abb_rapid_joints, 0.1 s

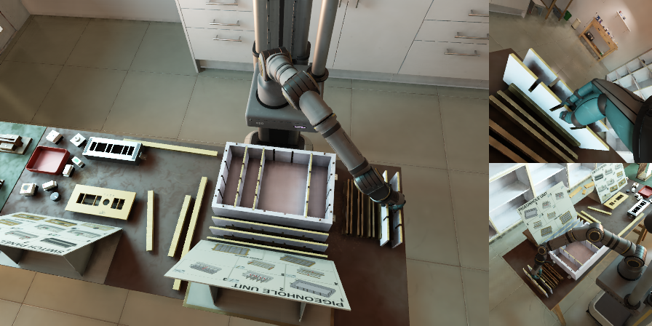R joints -21 56 28 67 11 39 -64, 460 418 76, 0 0 -100, 1 100 0, 4, tips 13 30 104, 17 47 105, 4 46 106. Torso joints 543. Base. Camera 877 96 1079, -45 -15 -88, -17 98 -8
MoveAbsJ [-20.8,56.5,28.1,66.5,11.2,39.1,-64.0], vmax, fine, tool0;
g_MoveTo 4.0;
Set_thumb [12.8,29.9,104.1];
Set_index [17.5,46.8,105.4];
Set_middle [3.6,46.2,105.9];
Set_torso [543.2];
Set_base [0.0,0.0,0.0];

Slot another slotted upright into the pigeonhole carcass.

MoveAbsJ [-20.8,56.6,28.1,66.6,11.2,39.0,-64.1], vmax, fine, tool0;
g_MoveTo 2.3;
Set_thumb [12.8,28.9,104.1];
Set_index [17.5,44.8,105.4];
Set_middle [3.6,45.2,104.9];
